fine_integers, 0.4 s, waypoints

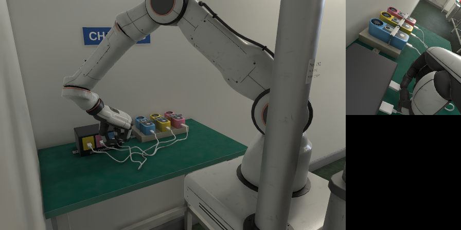R 612 228 42, 18 2 -98, -4 -100 -2, 0, tips 21 57 155, 27 74 157, 9 62 93, -14 58 83, -30 58 75. Base. Camera -277 476 460, 82 -47 -31, -50 -87 -1
61250,22825,4152,-31083,670,-2877,0,2099,5664,15461,2716,7378,15690,931,6162,9280,-1362,5804,8296,-3031,5818,7511,0,0,0

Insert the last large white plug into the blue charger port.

61495,22969,4286,-31065,562,-2899,0,2606,6671,14866,2918,6484,14995,932,6257,9340,-1420,5849,8328,-2976,5799,7541,34,1,-4
